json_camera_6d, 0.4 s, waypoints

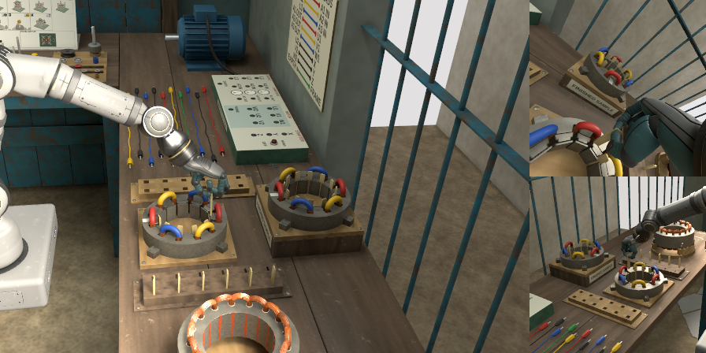R -116 49 1269, 1 85 52, 99 6 -11, 0, tips 15 32 90, 16 44 91, 5 37 53. Base. Camera 1637, 7 -84 -53
{"arm": {"position": [-0.116, 0.049, 1.269], "rotation": [0.129, -0.516, 0.847, 0.992, 0.062, -0.113], "gripper": 0.000, "thumb": [0.015, 0.032, 0.090], "index": [0.016, 0.044, 0.091], "middle": [0.005, 0.037, 0.053]}, "base": [0.000, 0.000, 0.000]}

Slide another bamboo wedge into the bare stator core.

{"arm": {"position": [-0.116, 0.056, 1.276], "rotation": [0.147, -0.520, 0.842, 0.989, 0.067, -0.131], "gripper": 0.000, "thumb": [0.015, 0.037, 0.087], "index": [0.017, 0.040, 0.089], "middle": [0.005, 0.037, 0.053]}, "base": [0.000, 0.000, 0.000]}
